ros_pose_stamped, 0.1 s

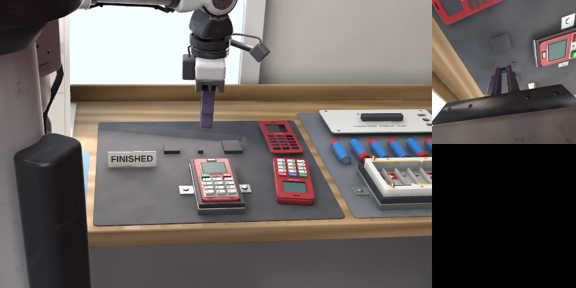R 816 40 57, 1 0 -100, -89 -47 0, 12. Base. Camera -142 -391 554, 82 35 -46, 42 -91 5
pose: {position: {x: 0.8158, y: 0.0397, z: 0.0567}, orientation: {x: -0.856, y: 0.517, z: -0.002, w: 0.001}}
gripper: {position: 0.0121}
base: {forward: 0.0000, left: 0.0000, turn_left: 0.000}

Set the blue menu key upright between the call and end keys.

pose: {position: {x: 0.7764, y: 0.0149, z: 0.0557}, orientation: {x: -0.712, y: 0.703, z: 0.001, w: -0.002}}
gripper: {position: 0.0101}
